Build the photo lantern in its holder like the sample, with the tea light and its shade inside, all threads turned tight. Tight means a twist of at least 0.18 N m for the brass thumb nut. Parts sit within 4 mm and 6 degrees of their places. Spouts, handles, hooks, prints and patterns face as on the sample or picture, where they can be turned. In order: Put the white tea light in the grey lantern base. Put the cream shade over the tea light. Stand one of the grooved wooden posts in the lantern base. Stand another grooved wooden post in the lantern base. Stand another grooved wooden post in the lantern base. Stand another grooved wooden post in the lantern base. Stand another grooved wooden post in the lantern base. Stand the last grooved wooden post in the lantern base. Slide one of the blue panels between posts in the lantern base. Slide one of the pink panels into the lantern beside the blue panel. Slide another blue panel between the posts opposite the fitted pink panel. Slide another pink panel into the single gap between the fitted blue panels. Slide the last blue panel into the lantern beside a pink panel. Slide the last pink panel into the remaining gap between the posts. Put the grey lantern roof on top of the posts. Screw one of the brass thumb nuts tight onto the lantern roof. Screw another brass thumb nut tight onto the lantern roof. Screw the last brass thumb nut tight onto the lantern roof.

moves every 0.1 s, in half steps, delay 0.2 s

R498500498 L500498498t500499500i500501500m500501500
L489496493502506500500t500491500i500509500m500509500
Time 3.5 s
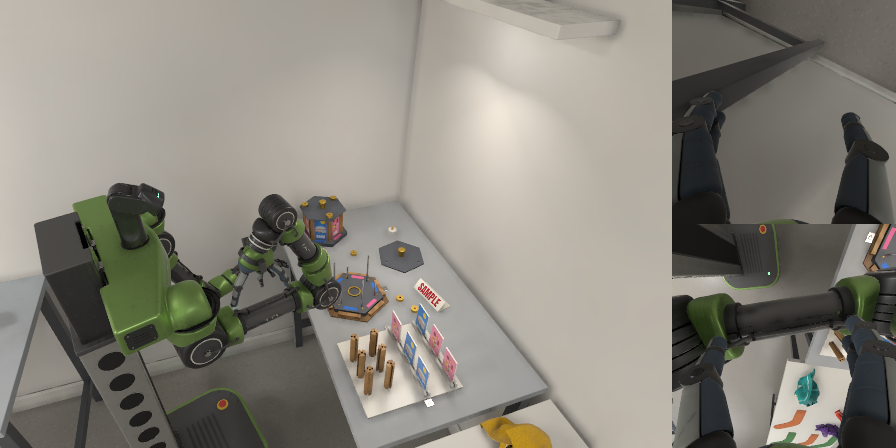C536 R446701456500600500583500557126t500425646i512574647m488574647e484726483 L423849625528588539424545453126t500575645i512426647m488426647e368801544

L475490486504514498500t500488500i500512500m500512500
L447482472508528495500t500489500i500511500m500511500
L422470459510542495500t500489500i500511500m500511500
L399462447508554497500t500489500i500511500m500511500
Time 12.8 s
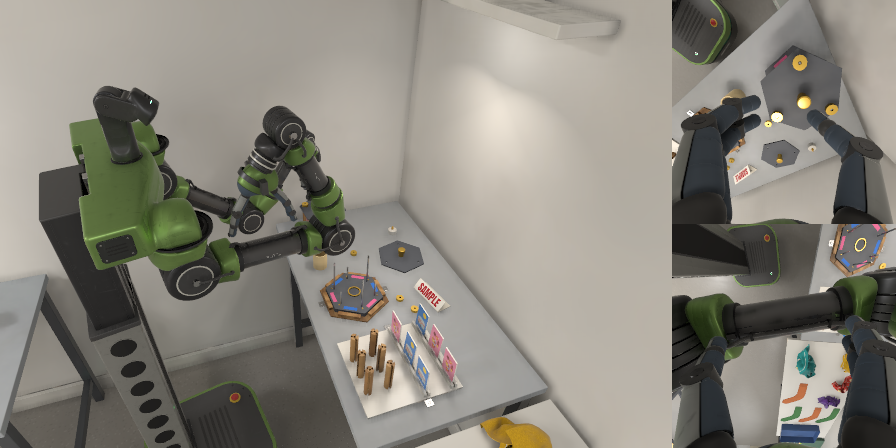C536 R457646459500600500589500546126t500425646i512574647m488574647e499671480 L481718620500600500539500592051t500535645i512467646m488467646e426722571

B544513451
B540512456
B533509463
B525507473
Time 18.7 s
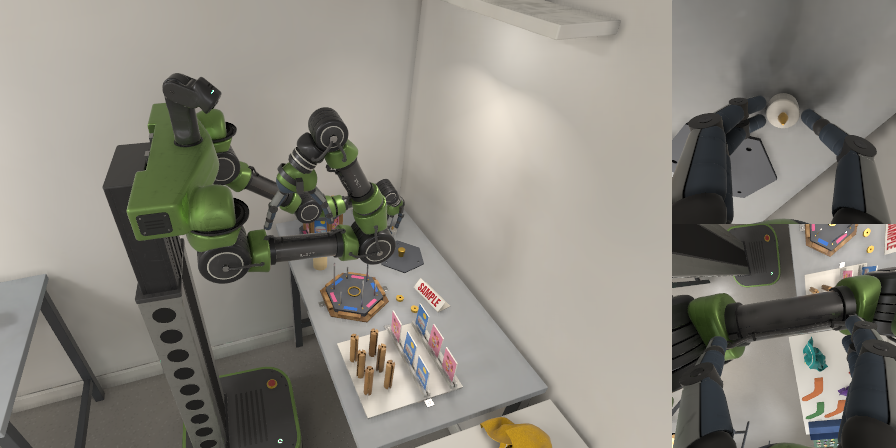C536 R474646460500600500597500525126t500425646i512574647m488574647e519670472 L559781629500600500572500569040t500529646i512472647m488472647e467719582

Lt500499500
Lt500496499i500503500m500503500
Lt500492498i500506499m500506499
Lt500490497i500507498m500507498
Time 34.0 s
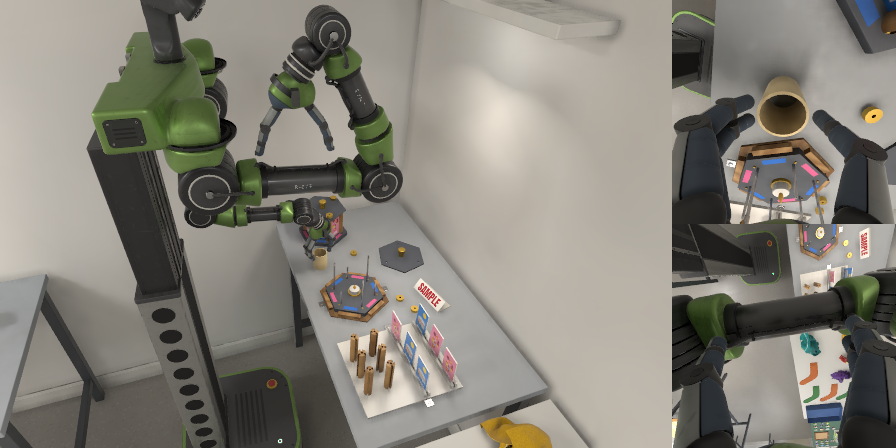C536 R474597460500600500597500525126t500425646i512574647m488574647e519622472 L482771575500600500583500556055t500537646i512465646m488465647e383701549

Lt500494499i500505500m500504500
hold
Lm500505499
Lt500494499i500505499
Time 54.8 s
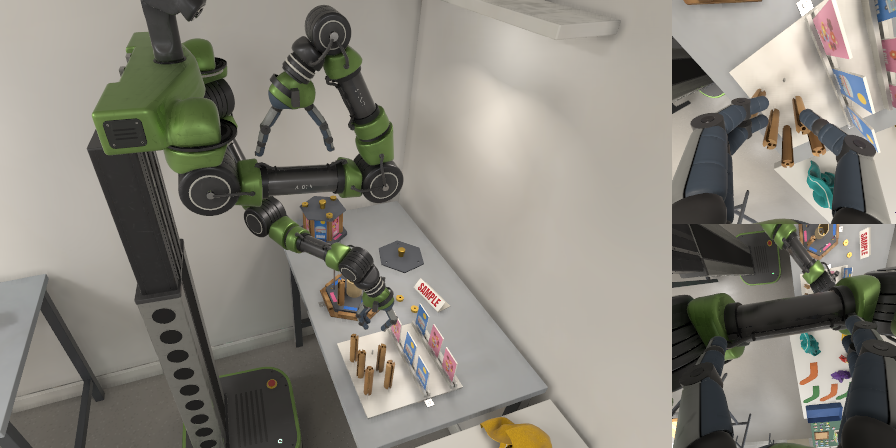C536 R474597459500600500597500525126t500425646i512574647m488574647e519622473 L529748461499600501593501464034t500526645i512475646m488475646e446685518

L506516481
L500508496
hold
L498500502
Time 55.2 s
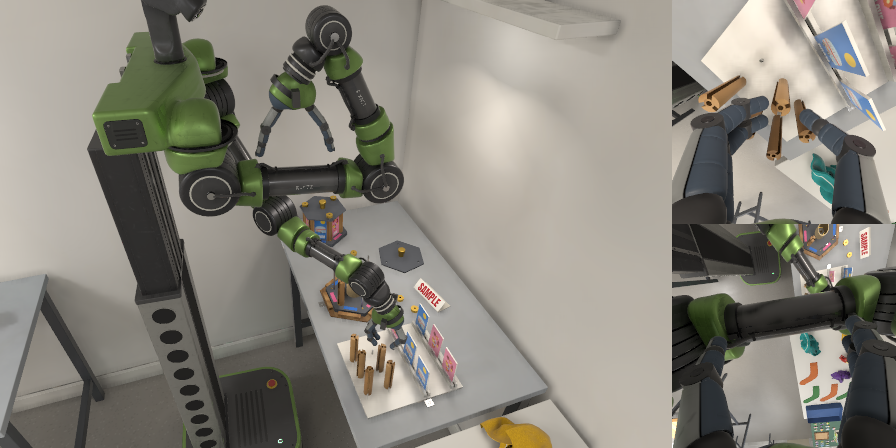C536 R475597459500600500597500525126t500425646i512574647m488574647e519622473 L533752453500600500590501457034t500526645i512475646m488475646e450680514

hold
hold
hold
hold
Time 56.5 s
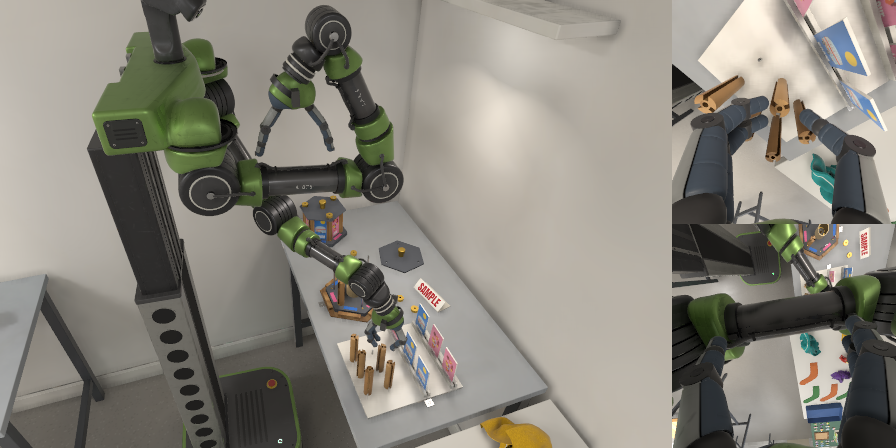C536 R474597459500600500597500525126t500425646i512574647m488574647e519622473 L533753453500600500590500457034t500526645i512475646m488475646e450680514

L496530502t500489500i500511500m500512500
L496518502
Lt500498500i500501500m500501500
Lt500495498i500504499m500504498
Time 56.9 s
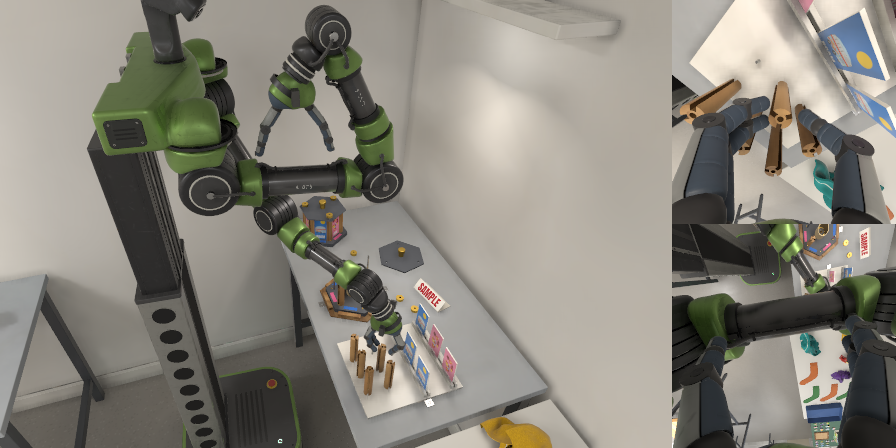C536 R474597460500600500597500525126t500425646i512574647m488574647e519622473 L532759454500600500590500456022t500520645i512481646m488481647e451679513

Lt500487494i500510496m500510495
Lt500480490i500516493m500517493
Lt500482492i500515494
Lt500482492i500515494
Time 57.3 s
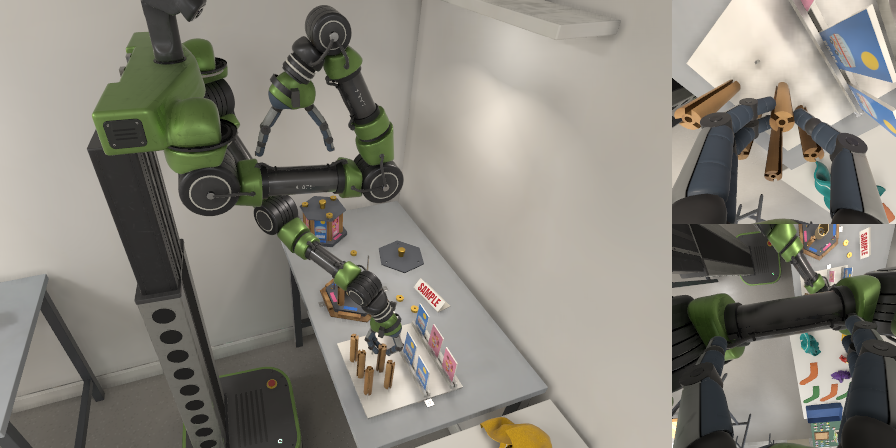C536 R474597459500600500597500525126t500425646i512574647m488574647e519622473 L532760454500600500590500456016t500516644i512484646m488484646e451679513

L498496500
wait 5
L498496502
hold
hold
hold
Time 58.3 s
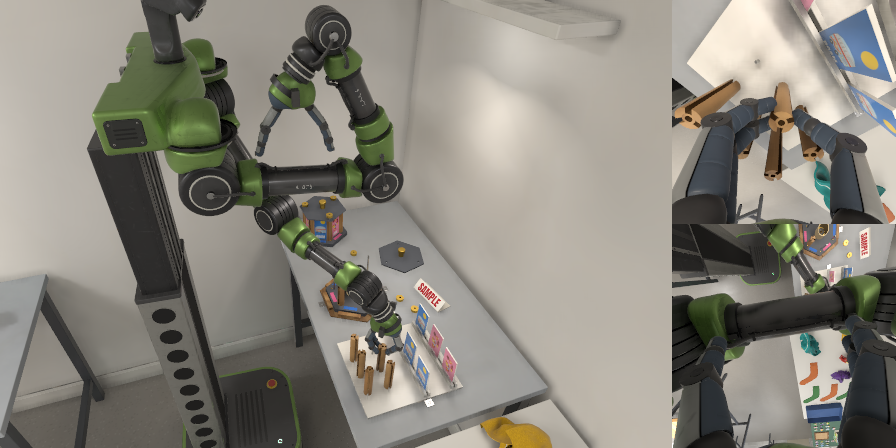C536 R474597460500600500597500525126t500425646i512574647m488574647e519622473 L532760454500600500590500456015t500516643i512484646m488484645e451679513

L496490502
L496480504
L493464511500496500500
L488452521500494500500
L476442548500484500500
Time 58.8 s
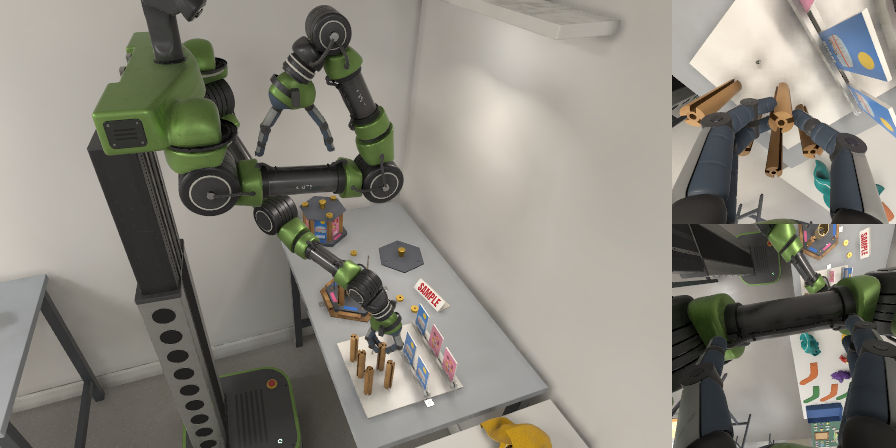C536 R474597459500600500597500525126t500425646i512574647m488574647e519622473 L532757454500600500590500456015t500516643i512484646m488484645e450680514

L464438575500476500500
L453436602500468500500
L444436619500464500500
L439438628500460500500
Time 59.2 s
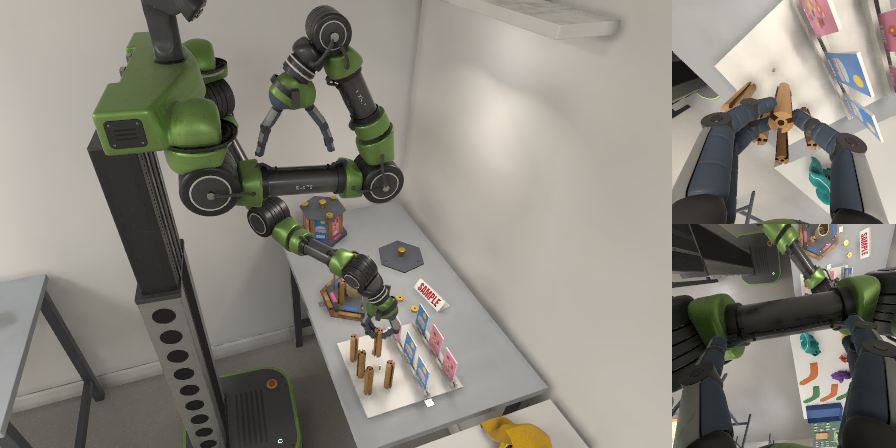C536 R474597459500600500597500525126t500425646i512574647m488574647e519622473 L528747465501600500595499468015t500516643i512484646m488484645e441689523

L439438630500458500500t500483493i500516494
L439440628502458502500
L441440630502458502500
L441440630502458502500
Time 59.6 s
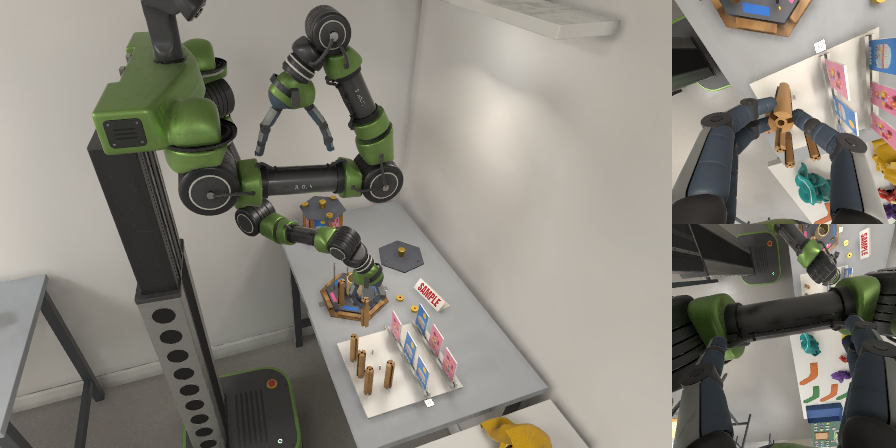C536 R474597460500600500597500525126t500425646i512574647m488574647e519622472 L518736486501600499600499491015t500516643i512484646m488485645e428697535

L439440630502458502500
L439444632502460502500
L437448632500460502500
L439458632500460502500
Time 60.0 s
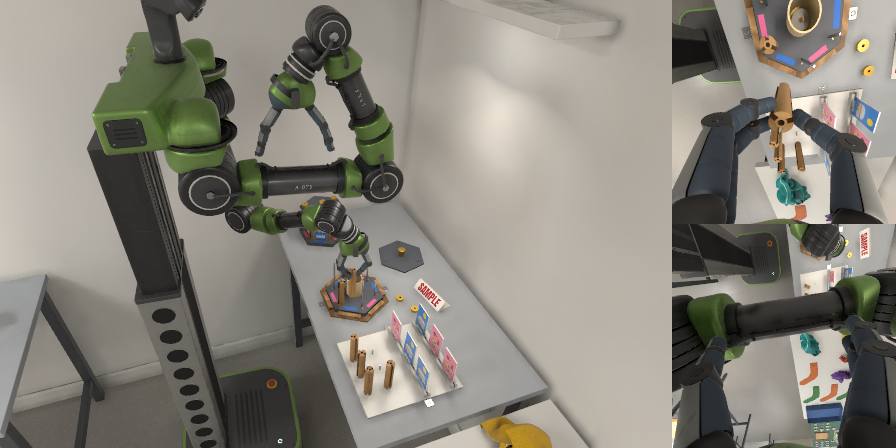C536 R474597460500600500597500525126t500425646i512574647m488574647e519622472 L508726508501600499599499515015t500516643i512484646m488485645e418701544

L441466628502460502500
L449482609502466502500
L459494586502474500500
L474504552502484500500
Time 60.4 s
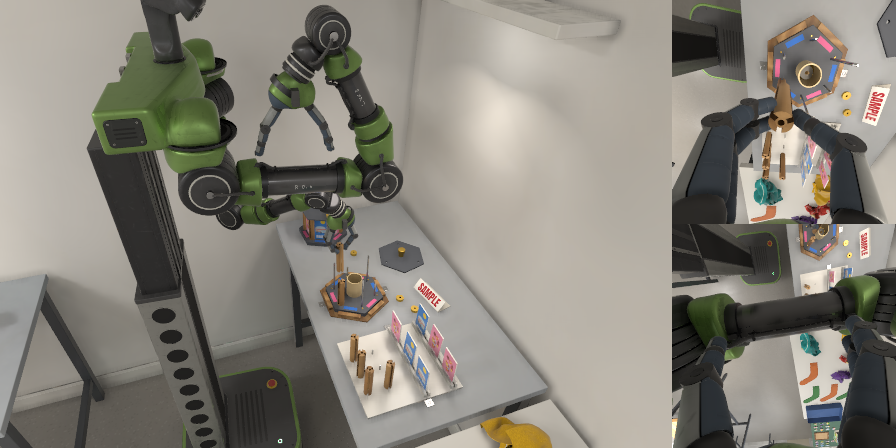C536 R474597460500600500597500525126t500425646i512574647m488574647e519622472 L498720530500600499593500537015t500516643i512484646m488485645e409703550

L486508527
hold
hold
hold
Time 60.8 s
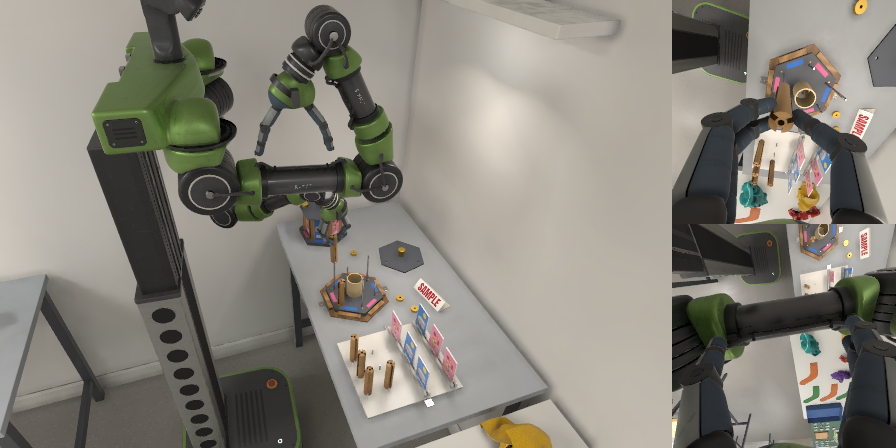C536 R474597460500600500597500525126t500425646i512574647m488574647e519622472 L495721537500600500590500543015t500516643i512484646m488485645e404703552

hold
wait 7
L498500498
hold
hold
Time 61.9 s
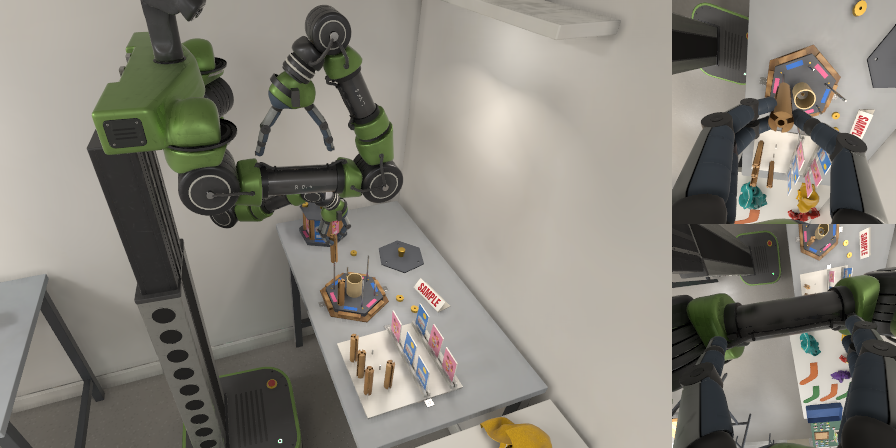C536 R474597460500600500597500525126t500425646i512574647m488574647e519622472 L495721536500600500590500543015t500516643i512484646m488485645e405703552

hold
L498500500500498502500
L500502498
L502506498500500504500t500484494i500517493
L504508498500500504500
L502510498500500504500
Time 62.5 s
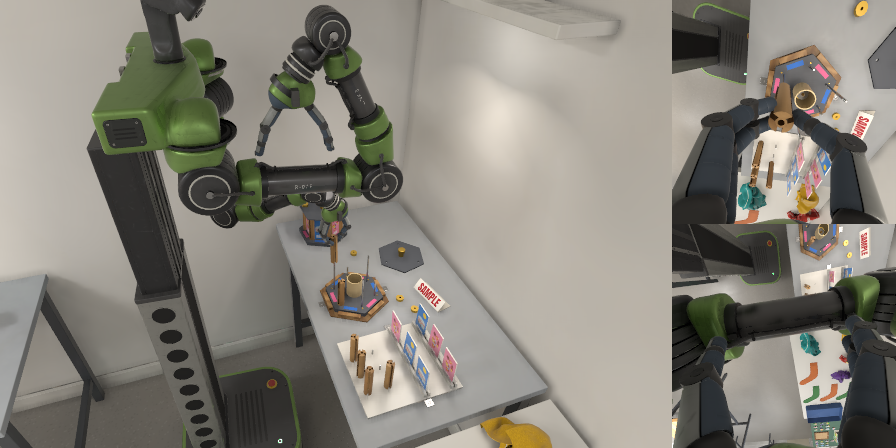C536 R474597460500600500597500525126t500425646i512574647m488574647e519622472 L496722536499600500590501544015t500516643i512484646m488485645e405703552

L500512500
L496512500
L494512501
L498498500
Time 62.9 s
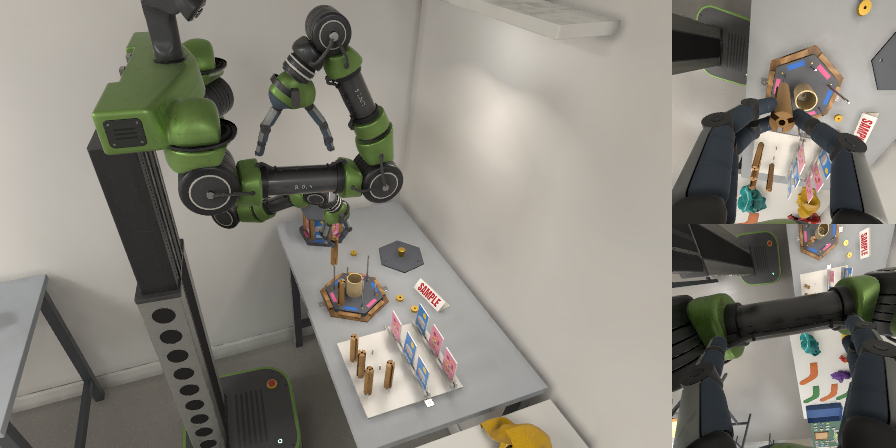C536 R474597460500600500597500525126t500425646i512574647m488574647e519622472 L496724536498600500590502544015t500516644i512484645m488485645e406703551

L498498500
hold
hold
hold
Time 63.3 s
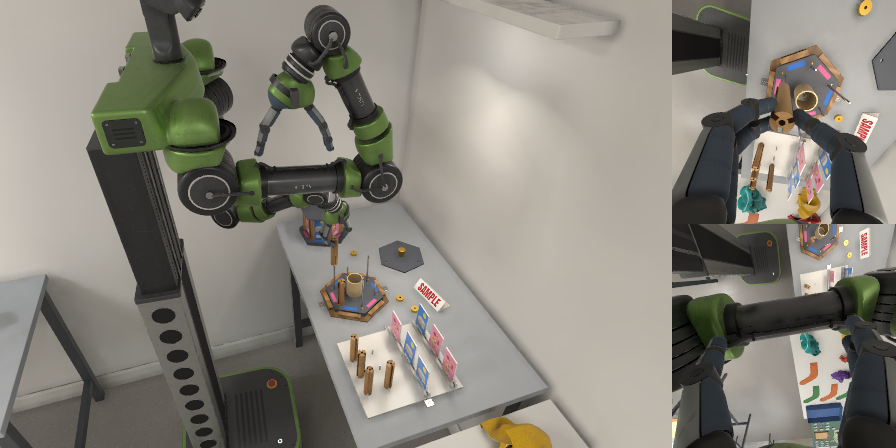C536 R474597460500600500597500525126t500425646i512574647m488574647e519622472 L496724536497600500590502544014t500516644i512485645m488485645e406703551

hold
hold
L498496500
L498494500
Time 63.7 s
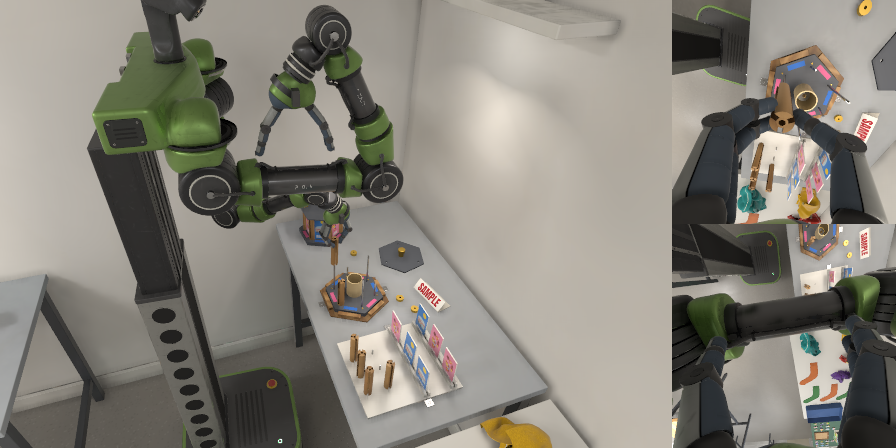C536 R474597460500600500597500525126t500425646i512574647m488574647e519622472 L496724536497600500590502544015t500516644i512485645m488485645e406703551

L498494500
L498494500502500498500
hold
L496500500
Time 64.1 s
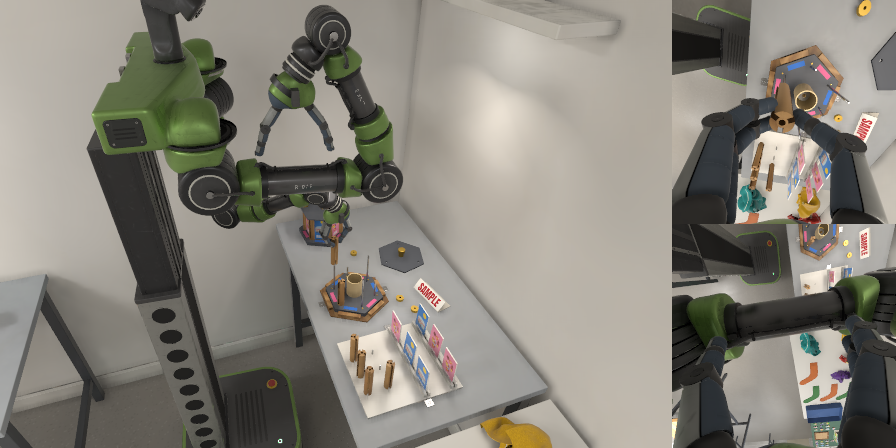C536 R474597460500600500597500525126t500425646i512574647m488574647e519622472 L496723536498600500590502544015t500517644i512485645m488485645e406703551

L496506498502502498500
L496510498
L498510498502500500500
L500510496
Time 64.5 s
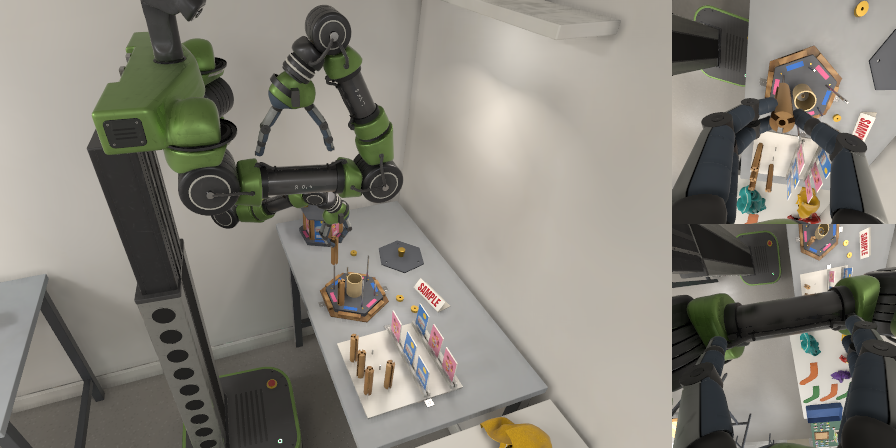C536 R474597460500600500597500525126t500425646i512574647m488574647e519622472 L496724536499600502590500543014t500517644i512485645m488485645e405703552

L501510494502500502500
L501510494504500502500
L501508494504500502500
L500508496i500516493m500513495
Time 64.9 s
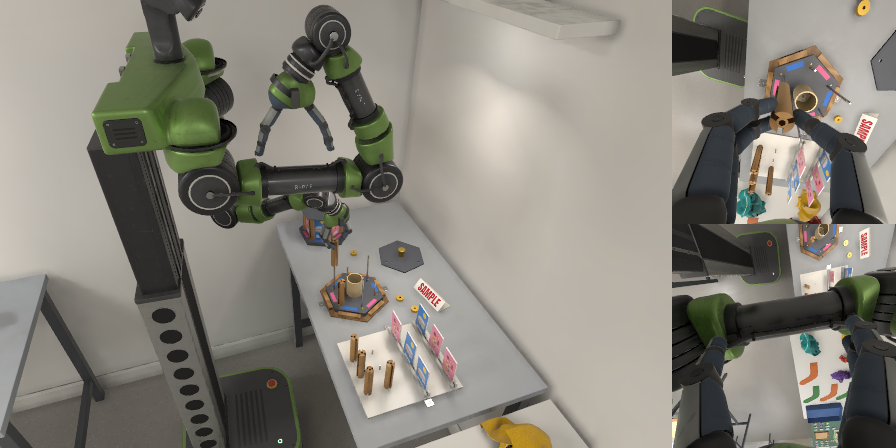C536 R474597460500600500597500525126t500425646i512574647m488574647e519622472 L496726535498600503590501543014t500517644i512485645m488485645e406703551

L498508496
L498508500
L498506500
hold
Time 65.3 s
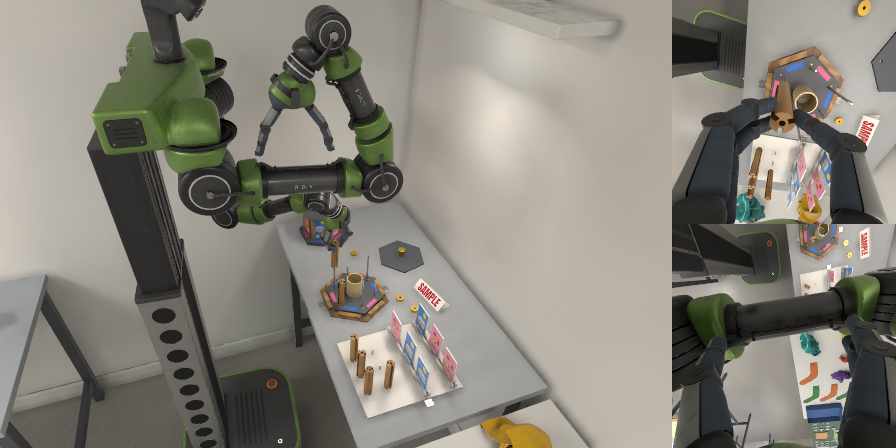C536 R474597460500600500597500525126t500425646i512574647m488574647e519622472 L497727535497600504590501544015t500517644i512485645m488485645e406703551

hold
hold
L496508502498500498500
L494520505
L493540507496500498500
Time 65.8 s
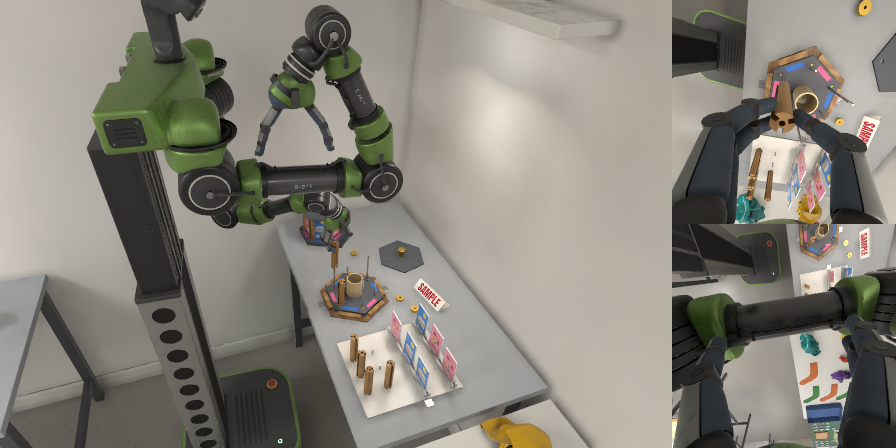C536 R474597460500600500597500525126t500425646i512574647m488574647e519622472 L497728535497600504590501544015t500517644i512485645m488485645e406703551

L495556508496500498500
L497570506496500498500
L496578504
L498584500
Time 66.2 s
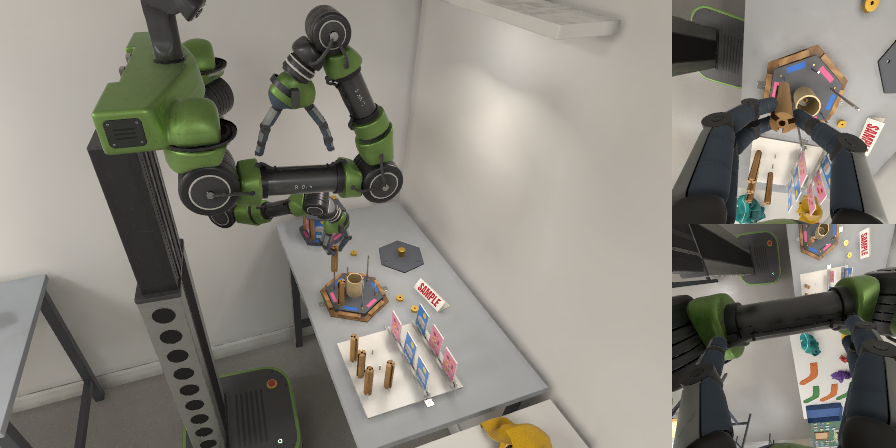C536 R474597460500600500597500525126t500425646i512574647m488574647e519622472 L496735536498600502590501543014t500517644i512485645m488485645e402703553

L496584500
L496576500
L498560500t500482492
L498538500
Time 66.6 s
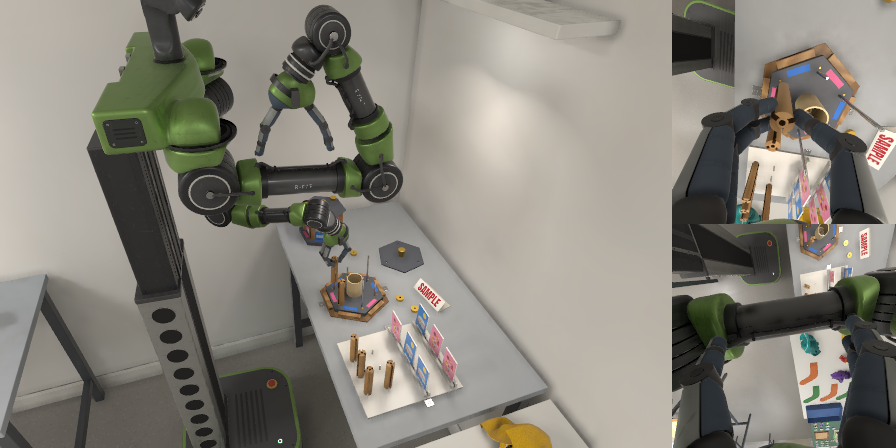C536 R474597460500600500597500525126t500425646i512574647m488574647e519622472 L496749536498600501590501544014t500517644i512485645m488485645e399703554

L498520498
L498508498
hold
L498500500
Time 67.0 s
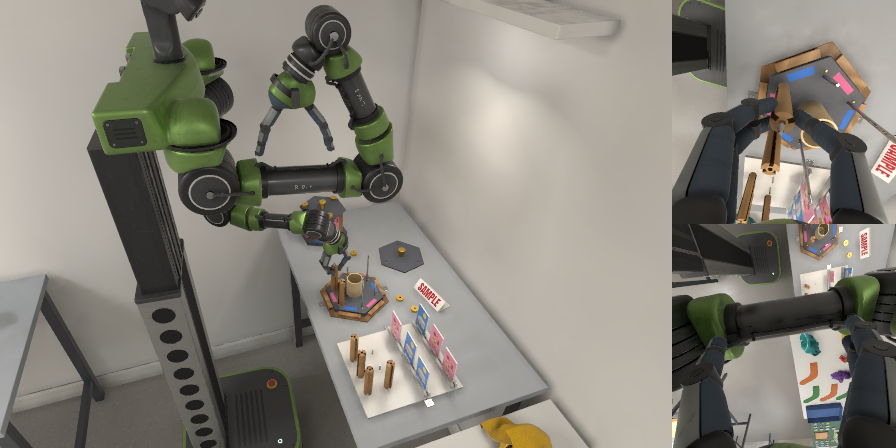C536 R474597460500600500597500525126t500425646i512574647m488574647e519622472 L496756536498600501590501544014t500516644i512485645m488485645e398703554

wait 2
Lt500491497i500508497m500507498
Lt500501500i500501500m500501500
Lt500502500i500499500m500499500
Lt500502500i500497500m500497500
Lt500502500i500497500m500496500
Lt500502500
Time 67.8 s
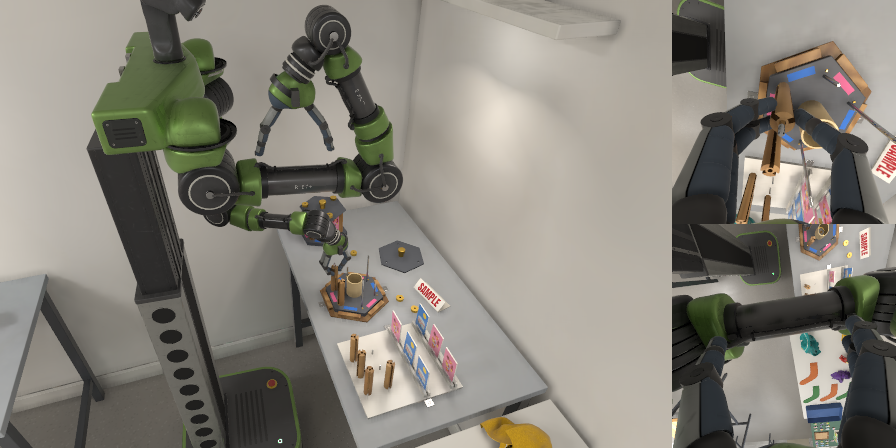C536 R474597460500600500597500525126t500425646i512574647m488574647e519622472 L496756536499600501590501544018t500519644i512483646m488484646e398703554

Li500498500
Lt500502500i500498500m500497500
Lt500502501i500497501
Lt500502501m500497501
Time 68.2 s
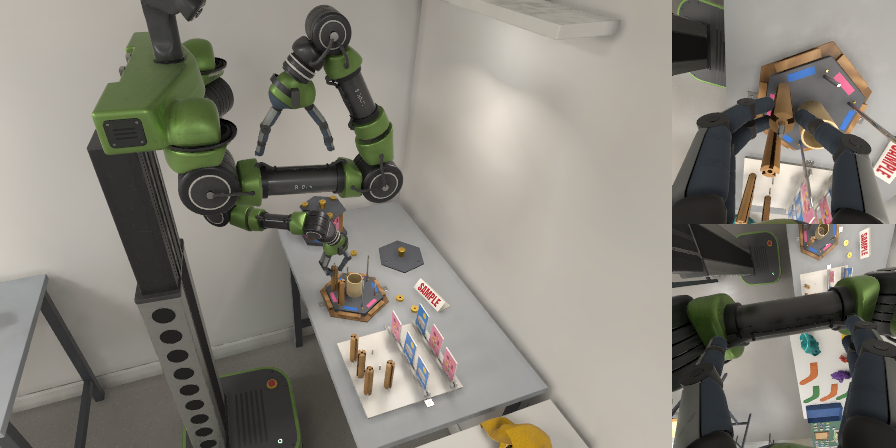C536 R474597460500600500597500525126t500425646i512574647m488574647e519622472 L496756536499600501590501544024t500521644i512480646m488480646e398703554

L498498500t500502501i500498501
hold
R502492502498500504500t500508500i500492500m500492500 L498494500i500499500
R508480503497500510500t500512500i500488500m500488500 L498488500
R516466503490502525500t500511500i500489500m500489500 L498476500i500499500
R520458496484504542500t500510499i500490499m500490499 L498464500
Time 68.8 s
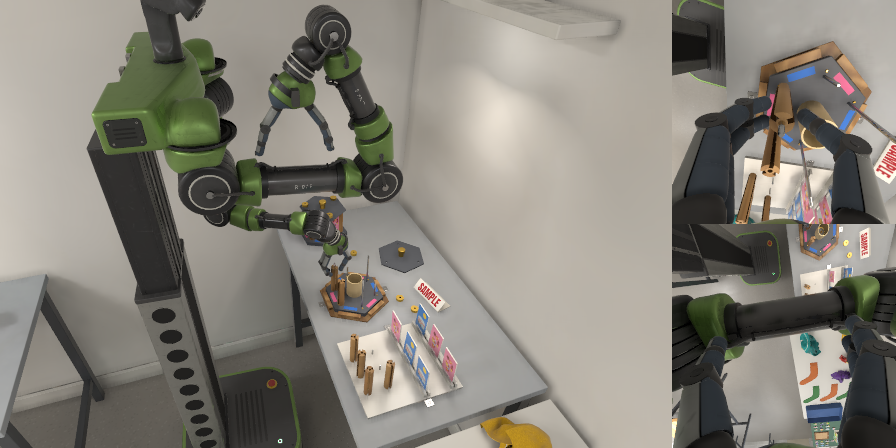C536 R475596460499600500597502525122t500429646i512569647m488569647e519622473 L496756536499600501590501544029t500524645i512478647m488477647e398703554

R519454484471508561500t500511500i500489500m500489500 L496452502
R516456471460512576500t500511500i500489500m500489500 L495446508500498500500
R508454453449512587500t500512500i500488500m500488500 L488450527500494500500
R501454440442510591500t500511500i500489500m500489500 L477464554500490498500
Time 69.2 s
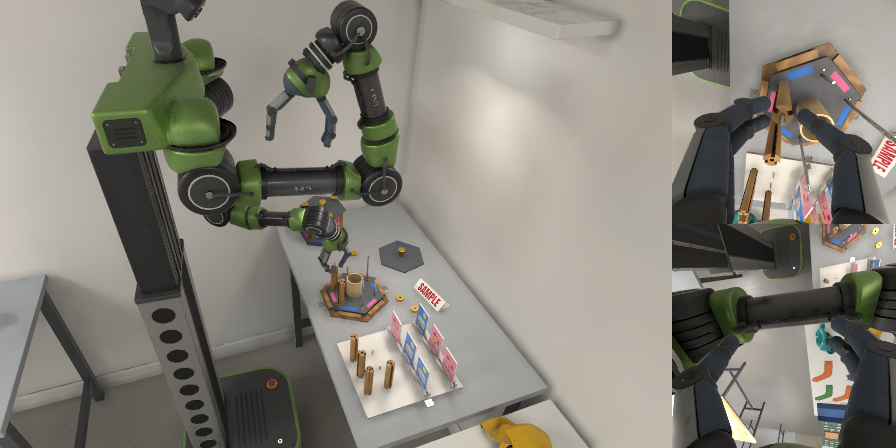C536 R477589458472595489593530520094t500444646i512555647m488555647e518628470 L496750536499600501590501544029t500524645i512477647m488477647e398703554

R504446431436504594500t500511500i500489500m500489500 L465484581500484498500
R516436430434498594500t500511500i500488500m500488500 L456504598500482498500
R538426434434488596500t500511500i500488500m500488500 L458512594500482498500
R565422438436482598500t500512500i500488500m500488500 L467514577500486498500
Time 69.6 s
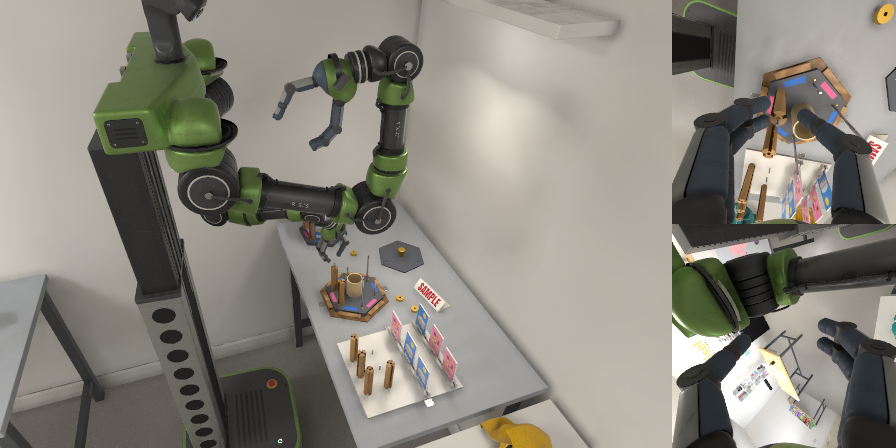C536 R478580448428559464564577496068t500457646i512542647m488542647e513648463 L492744546499600500587500549029t500524645i512477647m488477647e392702555

R593426442440472598500t500512500i500489500m500489500 L478510550
R622434445444466597500t500508498i500494499m500494499 L488506525500496500500
R646452449450458597500t500503500i500497500m500497500
R665472454456452598500t500507498i500494499m500494499
